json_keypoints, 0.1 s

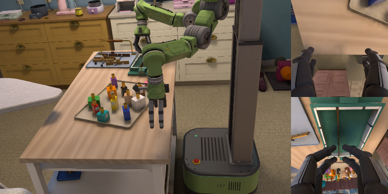R 453 -154 97, 0 41 -91, -99 10 4, 14, tips 18 -15 146, 18 15 147, -18 15 146, -18 -15 147. L 288 537 95, 0 0 -100, 0 -100 0, 126, tips 18 74 147, 18 -74 147, -18 -74 147, -18 74 147. Base. Camera 136 1559 768, 17 -85 -49, -99 -14 -9
{"right": {"points": [452.7, -203.6, 206.5, 469.9, -155.5, 96.6, 436.5, -152.1, 98.0], "thumb": [18.4, -14.9, 146.1], "index": [18.4, 14.7, 146.8], "middle": [-18.4, 14.8, 146.4], "ring": [-18.4, -14.6, 146.5]}, "left": {"points": [288.3, 536.7, 215.0, 288.0, 463.5, 95.0, 288.0, 609.6, 94.9], "thumb": [18.4, 74.0, 146.6], "index": [18.4, -74.1, 146.5], "middle": [-18.4, -74.1, 146.5], "ring": [-18.4, 74.1, 146.5]}, "base": [0.0, 0.0, 0.000]}

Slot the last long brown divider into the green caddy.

{"right": {"points": [452.5, -203.6, 205.8, 469.7, -155.5, 95.9, 436.3, -152.1, 97.3], "thumb": [18.4, -14.8, 146.1], "index": [18.4, 15.7, 146.8], "middle": [-18.4, 14.3, 146.5], "ring": [-18.4, -14.7, 146.5]}, "left": {"points": [288.2, 536.6, 214.5, 287.8, 463.4, 94.6, 287.9, 609.5, 94.4]}}
